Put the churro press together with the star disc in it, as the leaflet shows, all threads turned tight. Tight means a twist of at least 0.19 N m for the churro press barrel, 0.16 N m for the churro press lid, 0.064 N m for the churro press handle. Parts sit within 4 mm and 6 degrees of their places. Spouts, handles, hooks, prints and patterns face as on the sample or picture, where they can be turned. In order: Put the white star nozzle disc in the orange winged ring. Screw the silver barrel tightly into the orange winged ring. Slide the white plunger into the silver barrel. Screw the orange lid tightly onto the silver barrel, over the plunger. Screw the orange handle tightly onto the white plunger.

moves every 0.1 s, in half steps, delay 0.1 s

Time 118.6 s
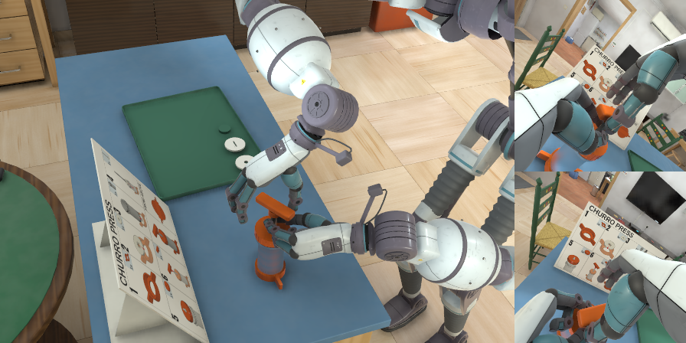C542 R514711454500600501403500477087t521504653i534611655m509611655e498630567 L518723460433529568571500570000t522457652i524430655m509444578e676757459

R443496459
R433500488
R434504513
R442500539e495500554
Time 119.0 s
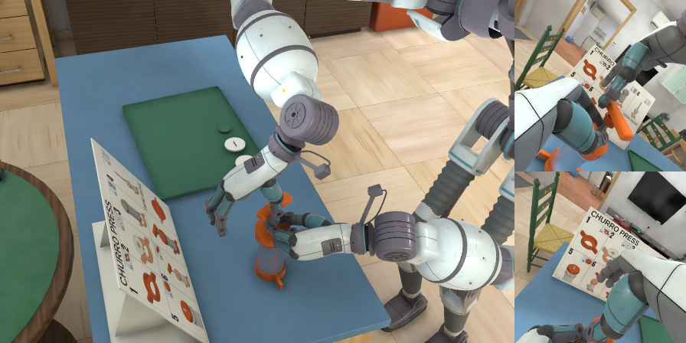C542 R502711448500600501403501477087t521503653i534611655m509611655e499631562 L517723460433529568571500570000t522457652i524430655m509444578e677756459

R460500558e495496570
R487500568e497498574
R514500568e499500566
R540500556e501498541
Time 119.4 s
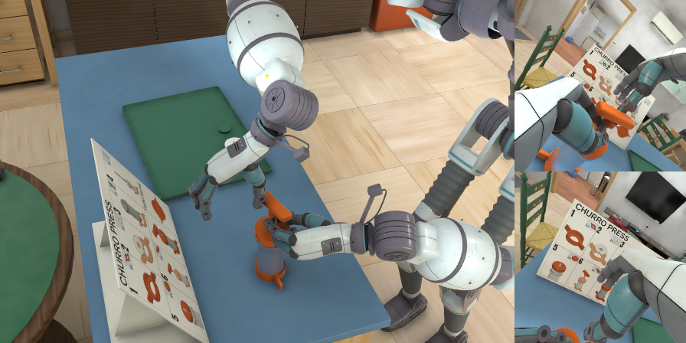C542 R496711460500600500403500477086t522504653i534611655m509611655e498631575 L517723460433529568571500570000t521457652i524430655m509444578e676756459

R558502536e499502519
R567500507e499500487
R567502484e501498458
R554500457e500496437
